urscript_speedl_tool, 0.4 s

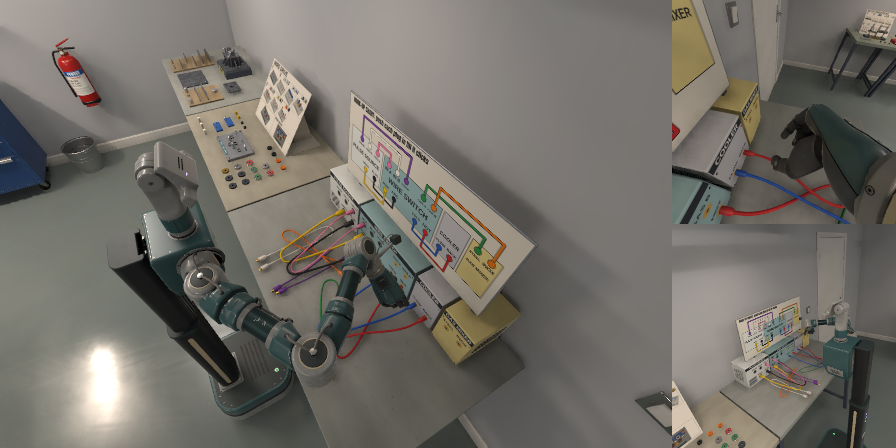R 211 882 464, 46 87 18, 36 0 -93, 18, tips 15 24 124, 15 70 125, 7 43 74, -10 40 66, -21 39 60. Base. Camera 1979, 0 76 65, 100 -1 0

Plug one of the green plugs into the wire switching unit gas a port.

speedl(in_tool([-0.207, 0.046, -0.010, -0.01, -0.06, 0.77]), a=5)
rq_move(207)
set_thumb([0.000, 0.000, 0.000])
set_index([0.000, 0.000, 0.000])
set_middle([0.000, 0.000, 0.000])
set_ring([0.000, 0.000, 0.000])
set_little([0.000, 0.000, 0.000])
set_base([0.000, 0.000, 0.000])
